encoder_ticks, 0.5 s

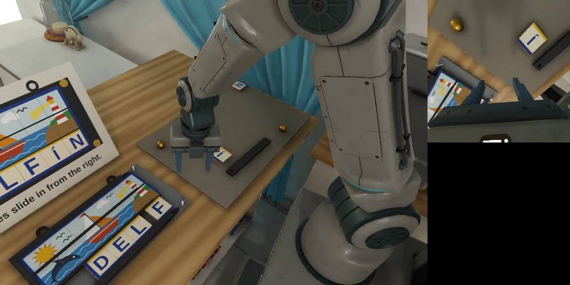R joints -33 24 -44 131 30 34 21, 426 -29 67, 1 0 -100, -81 -59 0, 62. Torso joints 473. Camera 189 395 626, 29 -66 -70, -87 -48 9
1667,2321,1553,3540,2387,2438,2291,62,473

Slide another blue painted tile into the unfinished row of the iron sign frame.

1771,2397,1441,3528,2524,2480,2500,62,473
